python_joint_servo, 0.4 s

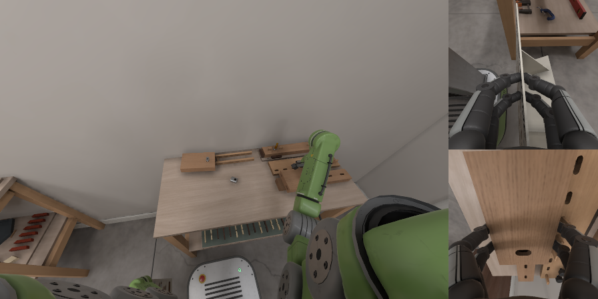R joints 34 -14 66 66 110 149 82, 410 -467 925, -1 -17 -99, 100 -2 0, 97, tips 19 -57 147, 18 56 146, -18 56 147, -18 -57 146. L joints 66 -5 -7 52 112 80 26, -34 345 522, -70 3 -71, 6 100 -2, 0, tips 18 3 145, 18 -9 145, -18 -9 145, -18 4 145. Torso joints 711. Base. Camera 109 -14 1555, 65 -11 -75, -17 -98 0
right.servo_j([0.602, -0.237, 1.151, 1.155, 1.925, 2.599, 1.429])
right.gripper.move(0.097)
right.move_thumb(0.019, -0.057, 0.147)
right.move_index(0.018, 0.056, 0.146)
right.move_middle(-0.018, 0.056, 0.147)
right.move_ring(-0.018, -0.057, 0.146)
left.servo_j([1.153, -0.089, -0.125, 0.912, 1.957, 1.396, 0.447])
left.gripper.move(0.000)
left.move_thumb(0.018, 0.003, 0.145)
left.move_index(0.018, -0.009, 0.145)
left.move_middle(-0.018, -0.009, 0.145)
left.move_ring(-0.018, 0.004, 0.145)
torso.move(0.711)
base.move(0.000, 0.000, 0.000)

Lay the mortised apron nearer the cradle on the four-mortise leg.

right.servo_j([0.604, -0.226, 1.109, 1.174, 1.951, 2.571, 1.452])
right.gripper.move(0.082)
right.move_thumb(0.019, -0.040, 0.148)
right.move_index(0.017, 0.029, 0.146)
right.move_middle(-0.019, 0.030, 0.147)
right.move_ring(-0.019, -0.030, 0.146)
left.servo_j([1.152, -0.092, -0.124, 0.915, 1.957, 1.398, 0.447])
left.move_thumb(0.018, -0.023, 0.127)
left.move_index(0.017, 0.028, 0.119)
left.move_middle(-0.019, 0.028, 0.118)
left.move_ring(-0.019, -0.027, 0.124)
